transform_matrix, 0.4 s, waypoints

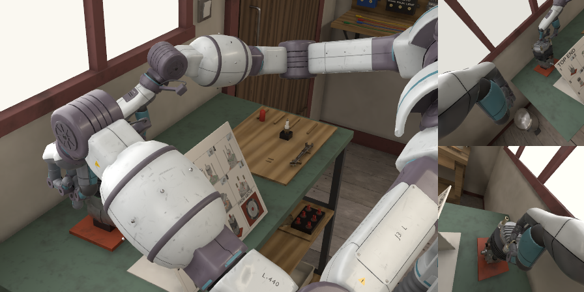R 795 40 251, 4 4 -100, 71 70 6, 0, tips 22 45 133, 28 69 136, 9 54 85. L 677 475 401, 0 0 -100, -87 50 0, 0, tips 29 -55 100, 26 -60 154, 8 -55 93. Base. Camera 179 1207 1038, 25 -82 -51, -95 -31 3
right matrix: -0.706 0.707 0.040 0.795 0.709 0.704 0.044 0.040 0.003 0.060 -0.998 0.251; gripper: 0.000; thumb: 0.022 0.045 0.133; index: 0.028 0.069 0.136; middle: 0.009 0.054 0.085
left matrix: -0.498 -0.867 0.002 0.677 -0.867 0.498 0.003 0.475 -0.004 0.000 -1.000 0.401; gripper: 0.000; thumb: 0.029 -0.055 0.100; index: 0.026 -0.060 0.154; middle: 0.008 -0.055 0.093
base: 0.000 0.000 0.000

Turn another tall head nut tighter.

right matrix: -0.630 0.776 0.044 0.796 0.777 0.628 0.041 0.038 0.004 0.060 -0.998 0.250; thumb: 0.027 0.063 0.124; index: 0.031 0.051 0.125; middle: 0.009 0.054 0.080
left matrix: -0.499 -0.867 0.001 0.678 -0.867 0.499 0.004 0.474 -0.004 0.001 -1.000 0.401; thumb: 0.030 -0.055 0.100
